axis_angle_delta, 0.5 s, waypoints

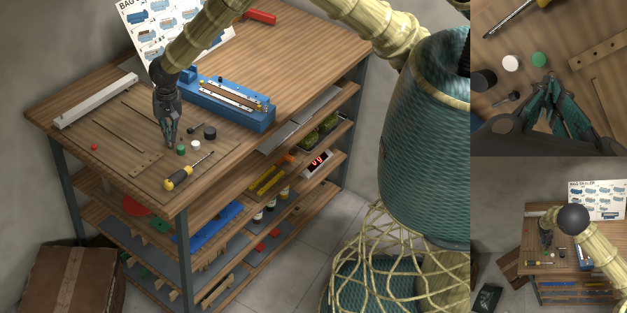R 773 -221 45, 0 0 -100, 100 6 0, 5. Base. Camera 601 1131 1276, -1 -71 -70, -100 1 0

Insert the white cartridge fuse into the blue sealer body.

position: -1.2 -2.4 5.9; rotation: 0.21 0.69 0.69 0.7; gripper: 0.2
base: 0.0 0.0 0.0
